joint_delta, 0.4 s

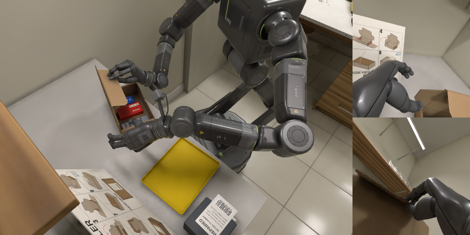R joints 45 11 -77 74 -92 -73 120, 579 25 1023, 99 10 7, -6 -1 100, 0, tips 16 41 123, 26 54 127, 6 55 126, -10 43 56, -22 42 51. L joints 49 61 -49 100 53 -35 88, 593 265 1018, 39 -72 -57, -88 -47 0, 67, tips 15 -6 125, 24 -88 125, 6 -88 126, -10 -40 66, -22 -39 60. Torso joints 320. Base. Camera 572 712 1664, -20 -55 -81, -94 33 1

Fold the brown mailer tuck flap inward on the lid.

R493517510555549531444500t502518492i496488496m500488494r500500500l500500500 L500501501502500499501496t500496500i500504500m500505500r500500499l501500499 B500500500
